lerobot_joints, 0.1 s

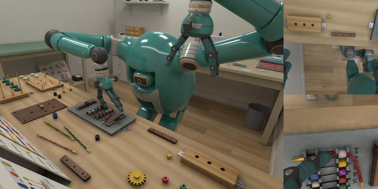R joints 118 56 -79 130 93 -75 11, 363 -35 34, 0 14 -99, 1 99 14, 84, tips 0 -8 142, 12 82 143, -12 104 128. L joints 162 103 -89 118 -52 115 -35, 340 322 294, 0 0 -100, 0 -100 0, 126, tips 0 75 145, 12 -74 147, -12 -74 147. Torso joints 355. Base. Camera 851 517 434, -73 -54 -42, -60 80 4
{"right_j1.pos": 118.2, "right_j2.pos": 55.6, "right_j3.pos": -79.3, "right_j4.pos": 129.9, "right_j5.pos": 93.0, "right_j6.pos": -75.3, "right_j7.pos": 11.0, "right_grip.pos": 67, "right_thumb_x.pos": 0.0, "right_thumb_y.pos": -8.2, "right_thumb_z.pos": 142.5, "right_index_x.pos": 11.5, "right_index_y.pos": 82.3, "right_index_z.pos": 142.9, "right_middle_x.pos": -11.5, "right_middle_y.pos": 103.8, "right_middle_z.pos": 128.1, "left_j1.pos": 162.1, "left_j2.pos": 103.4, "left_j3.pos": -89.3, "left_j4.pos": 117.8, "left_j5.pos": -51.7, "left_j6.pos": 115.0, "left_j7.pos": -35.1, "left_grip.pos": 100, "left_thumb_x.pos": 0.0, "left_thumb_y.pos": 75.1, "left_thumb_z.pos": 145.4, "left_index_x.pos": 11.5, "left_index_y.pos": -74.0, "left_index_z.pos": 146.6, "left_middle_x.pos": -11.5, "left_middle_y.pos": -74.0, "left_middle_z.pos": 146.6, "t1.pos": 355.1, "forward.pos": 0.0, "left.pos": 0.0, "turn_left.pos": 0.0}

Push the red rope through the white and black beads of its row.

{"right_j1.pos": 119.1, "right_j2.pos": 55.6, "right_j3.pos": -78.4, "right_j4.pos": 129.7, "right_j5.pos": 94.6, "right_j6.pos": -76.0, "right_j7.pos": 10.8, "right_grip.pos": 68, "right_thumb_x.pos": 0.0, "right_thumb_y.pos": -9.6, "right_thumb_z.pos": 143.2, "right_index_x.pos": 11.5, "right_index_y.pos": 81.8, "right_index_z.pos": 142.7, "right_middle_x.pos": -11.5, "right_middle_y.pos": 103.2, "right_middle_z.pos": 127.8, "left_j1.pos": 162.1, "left_j2.pos": 103.5, "left_j3.pos": -89.3, "left_j4.pos": 117.8, "left_j5.pos": -51.7, "left_j6.pos": 115.0, "left_j7.pos": -35.2, "left_grip.pos": 100, "left_thumb_x.pos": 0.0, "left_thumb_y.pos": 75.1, "left_thumb_z.pos": 145.4, "left_index_x.pos": 11.5, "left_index_y.pos": -74.0, "left_index_z.pos": 146.6, "left_middle_x.pos": -11.5, "left_middle_y.pos": -74.0, "left_middle_z.pos": 146.5, "t1.pos": 355.2, "forward.pos": 0.1, "left.pos": 0.0, "turn_left.pos": 0.0}
